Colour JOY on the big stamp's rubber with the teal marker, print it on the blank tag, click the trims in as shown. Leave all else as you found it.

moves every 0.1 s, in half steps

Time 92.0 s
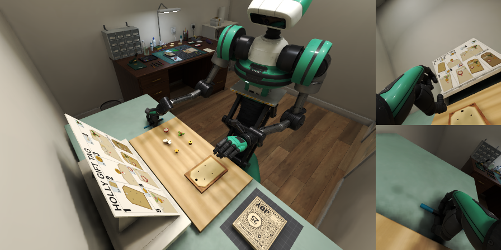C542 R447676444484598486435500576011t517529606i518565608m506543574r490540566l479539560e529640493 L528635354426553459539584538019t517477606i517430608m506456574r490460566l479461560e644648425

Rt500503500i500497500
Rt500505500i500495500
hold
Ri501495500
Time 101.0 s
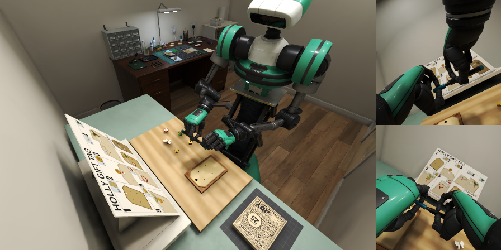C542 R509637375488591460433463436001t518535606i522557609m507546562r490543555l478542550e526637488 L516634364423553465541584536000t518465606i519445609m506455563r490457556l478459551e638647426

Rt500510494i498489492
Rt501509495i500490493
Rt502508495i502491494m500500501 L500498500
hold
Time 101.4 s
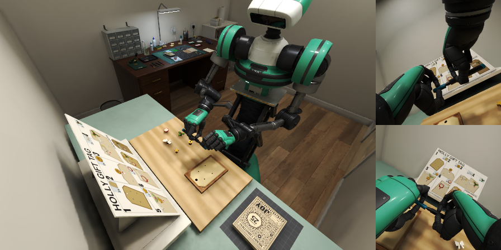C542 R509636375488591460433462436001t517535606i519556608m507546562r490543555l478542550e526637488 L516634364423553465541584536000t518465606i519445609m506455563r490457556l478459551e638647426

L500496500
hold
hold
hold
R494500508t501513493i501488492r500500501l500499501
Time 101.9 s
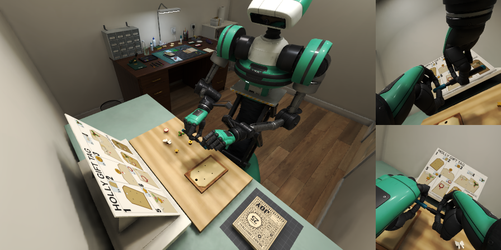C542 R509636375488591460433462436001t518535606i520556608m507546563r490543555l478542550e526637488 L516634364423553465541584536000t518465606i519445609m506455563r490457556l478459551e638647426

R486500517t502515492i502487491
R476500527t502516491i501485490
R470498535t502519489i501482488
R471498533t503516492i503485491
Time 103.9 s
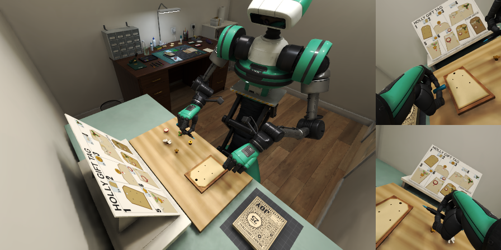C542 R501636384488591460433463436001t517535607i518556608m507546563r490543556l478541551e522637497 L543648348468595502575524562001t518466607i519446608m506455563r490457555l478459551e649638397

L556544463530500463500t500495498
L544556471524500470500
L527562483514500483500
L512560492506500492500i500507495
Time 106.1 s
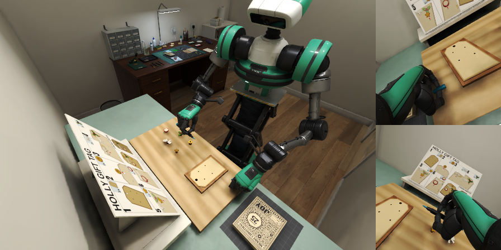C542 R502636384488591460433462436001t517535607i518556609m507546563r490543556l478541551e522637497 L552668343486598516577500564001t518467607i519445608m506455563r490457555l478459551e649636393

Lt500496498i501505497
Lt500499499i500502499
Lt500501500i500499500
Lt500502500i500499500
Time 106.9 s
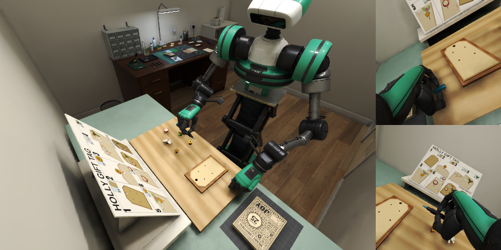C542 R502636384488591460433463436001t517535607i518556609m507546563r490543556l478541551e522637497 L552668343487598516577500564010t518472607i518439608m506456564r490458556l478459551e649636393

Lt500504500r500501505l501502505
Rt503516490 Lt500501500m500500506r500501504l501501504
L500496500m500500506r500501507
L500482500l500500502
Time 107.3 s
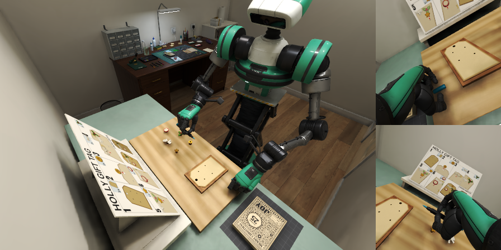C542 R502636384488591460433463436001t518535607i518556609m507546563r490543556l478541551e522637497 L552667343487598516577500564016t518475607i517432608m506456573r490459563l479460556e649636393

L500466500500498500500r500501504
L503446493500490500500l500500502
L508432483500478497500
L513428472500462497500l500500502
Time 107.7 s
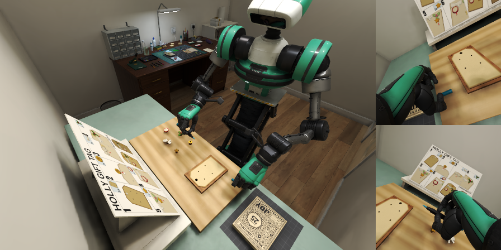C542 R502636384488591460433462436001t518535607i518556609m507546563r490543556l478541551e522637497 L553655340486598514569500572016t518475607i517432608m506456574r490460565l478461558e648634391

L517436460500448497500
L519460454500442497500
R501500498 L519480451500440497500l501500501
R512498492498498499500 L520494452500440497500
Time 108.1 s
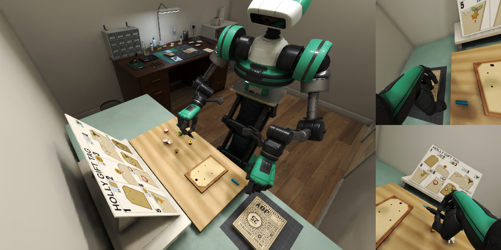C542 R502636383488591460433463436001t518535607i518556609m507546563r490543556l478541551e522637497 L557648330482598507533499594016t517475607i517432608m506456574r490460566l479461559e643633389

R524496483494494498500 L520498452500440497500
R534496473493490497500 L520498452498440496500
R541496469490488497500 L519498451499440494500
R543496465488488496500 L519498451499440494500
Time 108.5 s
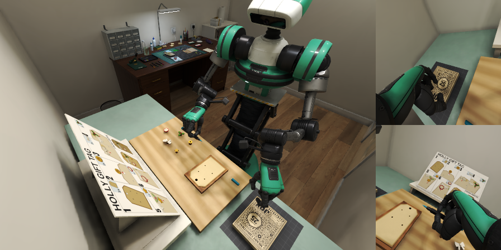C542 R510635377493588453437460434001t518535607i518556609m507546563r490543556l478541551e524638494 L561647319483599500489498599016t517475607i517432608m506456574r490460566l479461559e634632388

R546498465489488494500 L519500451500440497500
R547496464489488494500 L520500452500440497500
R546494465488488496500 L519504454498442496500
R546494465488488496500 L516526461498450496500
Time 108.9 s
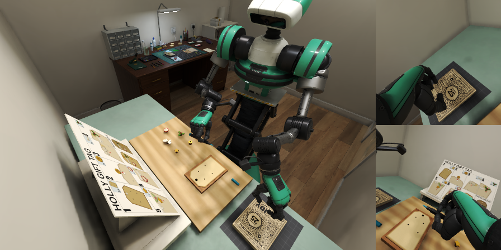C542 R520635369501584446441457432001t518535607i518556609m507546563r490543556l478541551e528639490 L565648309487599493448500586016t517475607i517432608m506456574r490460566l479461559e623627385

R545496467490488497500 L512550469500462497500
R535496472491490495500 L508552483500478497500
R526498480493492497500 L502538494
R515498491 L500520500500498500500
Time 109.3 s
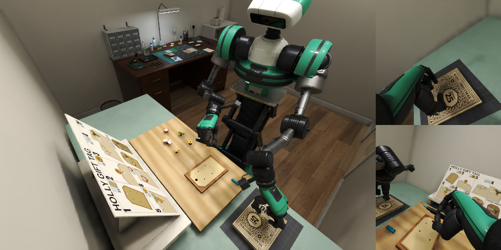C542 R527634363507581441445454431001t519535607i518556609m507546563r490543556l478541551e530639487 L566657305490599491437500577016t517475607i517432608m506456574r490460566l479461559e619624385

R504498498e493496499
Re492496501
L500500500
hold
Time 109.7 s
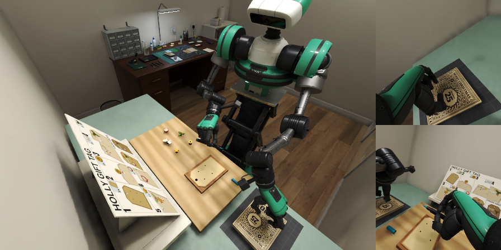C542 R527634363507581441445454431001t519535607i518556609m507546563r490543556l478541551e529639487 L566658305490599491437500577016t517475607i517432608m506456574r490460566l479461559e619624385

Lt500504505i499492504m499499505r500500502
Lt500521514i499473508m498488525r499500512l500501505
Lt500541512i502457504m497454540r497477541l499495528
Lt497552496i504451494m498423528r496434545l494461544
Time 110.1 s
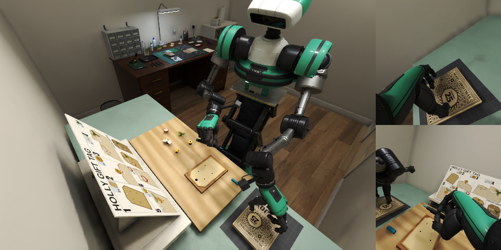C542 R527634363507581441445454431001t519535607i518556609m507546563r490543556l478541551e529639487 L566658305490599491437500577079t518506622i517395615m504428611r488451597l478461580e619624385

Lt497540486i505467491m500428506r497418525l491420522
Lt496521486i503483493r500439499l491423494
Lt500507493r502473491l495456479
Lm500496498r501487492
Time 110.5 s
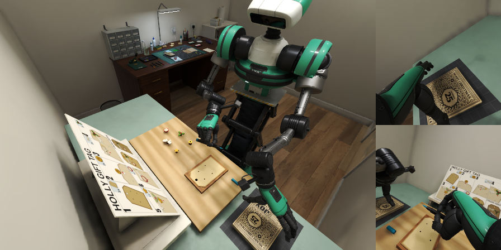C542 R527634363507581441445454431001t519535607i518556609m507546563r490543556l478541551e529639487 L566658305490599491437500577096t515536607i521370607m504370608r488375608l469377586e619625385

L500500500t501498502i500503503m500502503r500496499l501499499
L500512500t500496503i500503502m500501501
L500524500t500483510i500510505m500506502r500502502
L502534501t500497502i500502501m500501501
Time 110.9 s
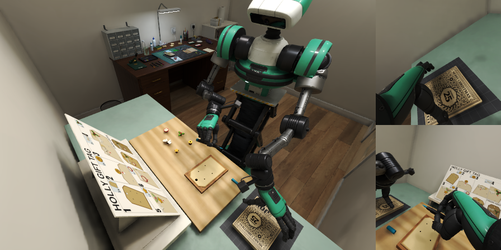C542 R527634363507581441445454431001t519535607i518556609m507546563r490543556l478541551e529639487 L566661305490599491437500577096t515527613i521377611m504374610r488373608l470378587e619625386

L500536500499498502500t500487507i500507504m500505502
L500536500t500507496i500497499m500499501
L500534500500500500500t500497502i500501501m500501501
L502530501t500509495i500496498m500498500
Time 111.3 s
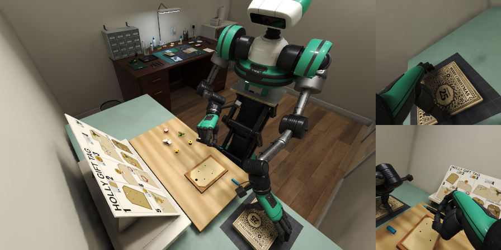C542 R527634363507581441445454431001t519535607i518556609m507546563r490543556l478541551e529639487 L566669305490599491436500577096t515526614i521377612m504375612r488373608l470378587e619626387

L502524501
L500514500t500506496
hold
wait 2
Lt500495504i500504503m500505504r500505504l501505505
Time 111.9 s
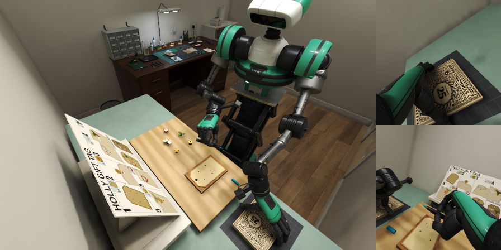C542 R527634363507581441445454431001t519535607i518556609m507546563r490543556l478541551e529639487 L566671305489599491436500577096t515533609i521375610m504374612r488373608l470378587e618626387

hold
L502500501t500495504i500503503m500505504r500505504l501504504
Li500503503m500505504r500505504l501503503
Lt500497502i500503503m500505504r500505504l501503503
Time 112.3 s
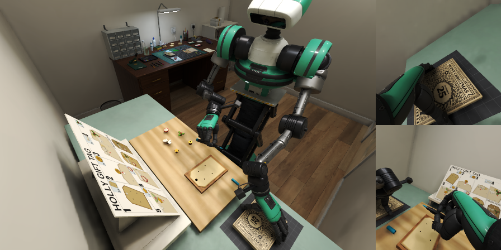C542 R527634363507581441445454431001t519535607i518556609m507546563r490543556l478541551e529639487 L566671305489599491436500577096t515529613i521379614m504380617r488379613l471383593e619626388

Lt500497502i500505504m500505504r500505504l500504504
Rt500516491 Li500501500m500506503r500506504l500505504
Lt500502498m500506503r500501500l500500499
Lm500507503l500499499
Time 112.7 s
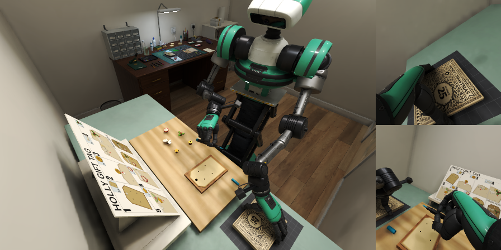C542 R527634363507581441445454431001t519535607i518556609m507546563r490543556l478541551e529639487 L566671305490599491436501577096t516528614i521381616m504384621r488384617l472387596e619626387

Lt499501499
Li500499499m500502500
Lt500494503i500502501m500503500r500501500
Lt500495503
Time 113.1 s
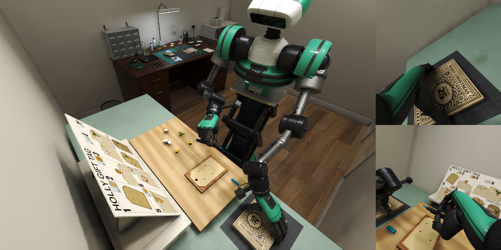C542 R527634363507581441445454431001t518535607i518556609m507546563r490543556l478541551e529639487 L566671305490599491436501577096t516529613i521381615m504384621r488383616l472385595e619626387

Lt500495503i500503502m500505502
Lt499497502i500503502m500508503
Lt500496502i500505503m500510504
Lt500495502i500506503m500511503
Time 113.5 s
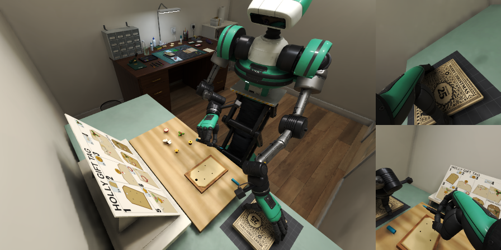C542 R527634363507581441445454431001t518535607i518556609m507546563r490543556l478541551e529639487 L566671305490599490436501577096t516523617i521383617m504385622r488384616l472385595e619626388

L500500500t500494502i500507503m500512503e505498494
L497492500t500494502i500507503m500512503
L497476500t499494503i500508504m500513504
L498454499t499493503i500508504m500513503
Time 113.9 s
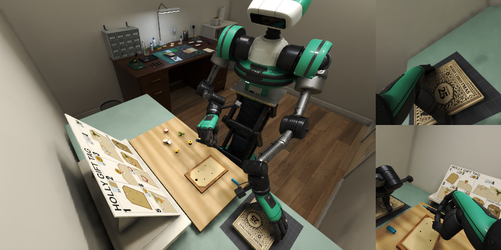C542 R527634363507581441445454431001t518535607i518556609m507546563r490543556l478541551e529639487 L566668305490599491436500577096t516522617i521384618m504387623r488384616l472385595e619626387

L500428500t498492503i500509504
L499404502500502503500
L494396511503506512500t499490504
L485406522510514526500t499486505i499506503m501516503
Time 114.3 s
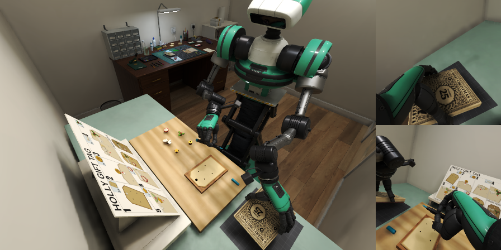C542 R527634363507581441445454431001t518535607i518556609m507546563r490543556l478541551e529639487 L565649307483598493439495579096t516522618i521392621m503387623r488384616l472385594e620624385

L479422529514522540500t499485505i500505502
L475434534516528547500t499483505i500506502m501517503r500501501l500501501
L476440537518528548500e515514507
L473442537518528548500t499483505i499504501m502520503r500503501e524508499
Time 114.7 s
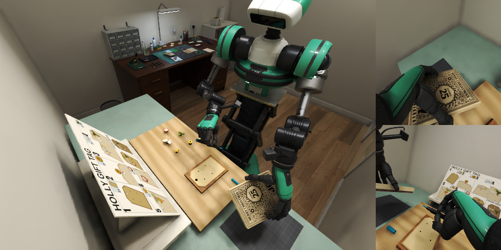C542 R527634363507581441445454431001t518535607i518556609m507546563r490543556l478541551e529639487 L558635315452587512462467586096t516520618i521395623m503386623r487384616l472385595e622627386

L472448534517528549500t498482505r500504502l500502502e520506501
L474456533517528549500e509510508
L475468531517528549500t498480505i499505501m503521503l500503502e515510507
L477480528520528549500t498479505r500505502e514512508
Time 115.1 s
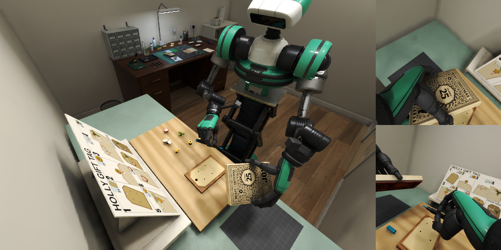C542 R527634363507581441445454431001t518535607i518556609m507546563r490543556l478541551e529639487 L552627323430562534495448585096t516520619i521395623m503386624r487384616l472387596e626629387

Rt501515491i504485489 L478490524520528549500i499507502m503522503r501506502l499503502e515512510
L477502522517528549500t497478505m503523503l499503503e516514513
L478510521517526549500e509514515
L479514519520526549500t496476506i499509502e508510509
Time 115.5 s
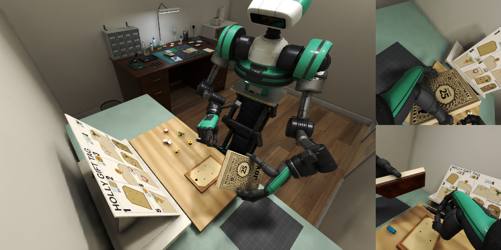C542 R527634363507581441445454431001t518535607i518556609m507546563r490543556l478541551e529639487 L547626328423529556533442575096t516520619i521395623m503386624r487385616l472388597e629632389

L479518519520526549500e502504504
L478516518518526548500t497475506i499510502m503524503r501506503l499509506e500498497
L474516523517528549500e495490491
L472514526518526548500i499509502r501507503e486486486
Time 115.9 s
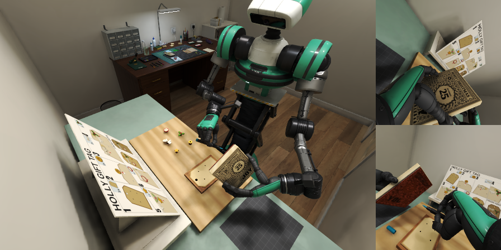C542 R527634363507581441445454431001t518535607i518556609m507546563r490543556l478541551e529639487 L542628334433493573567451556096t515521619i521396623m503387624r487385617l472393600e628631389

L468506533514522540500m504523502r501509503l498502501e485488490
L461498546509514527500e492498501
L464492545506508515500i499510502l498500500e500508510
L472490539e504512514
